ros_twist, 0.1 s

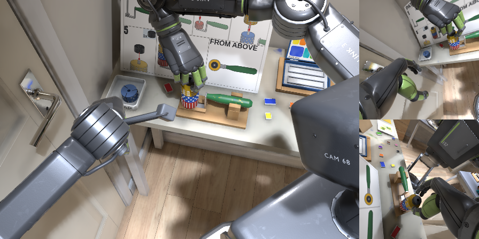R 477 -41 930, 1 -2 -100, -100 -5 -1, 37, tips 15 21 124, 24 73 125, 6 72 125, -10 41 62, -21 39 56. L 397 179 975, 0 0 -100, -97 26 0, 60, tips 15 -9 125, 24 -84 125, 6 -84 126, -10 -40 66, -21 -39 60. Base. Camera 39 235 1567, 46 -25 -85, -52 -85 -3

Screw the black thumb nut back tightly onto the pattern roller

right_twist: {linear: {x: 0.007, y: 0.003, z: 0.001}, angular: {x: -0.02, y: 0.03, z: 2.04}}
right_gripper: {position: 0.037}
right_thumb: {thumb_x: 0.000, thumb_y: 0.000, thumb_z: 0.000}
right_index: {index_x: 0.000, index_y: 0.000, index_z: 0.000}
right_middle: {middle_x: 0.000, middle_y: 0.000, middle_z: 0.000}
right_ring: {ring_x: 0.000, ring_y: 0.000, ring_z: 0.000}
right_little: {little_x: 0.000, little_y: 0.000, little_z: 0.000}
left_twist: {linear: {x: 0.000, y: 0.000, z: 0.000}, angular: {x: 0.00, y: 0.00, z: 0.00}}
left_gripper: {position: 0.060}
left_thumb: {thumb_x: 0.000, thumb_y: 0.000, thumb_z: 0.000}
left_index: {index_x: 0.000, index_y: 0.000, index_z: 0.000}
left_middle: {middle_x: 0.000, middle_y: 0.000, middle_z: 0.000}
left_ring: {ring_x: 0.000, ring_y: 0.000, ring_z: 0.000}
left_little: {little_x: 0.000, little_y: 0.000, little_z: 0.000}
cmd_vel: {linear: {x: 0.000, y: 0.000}, angular: {z: 0.00}}
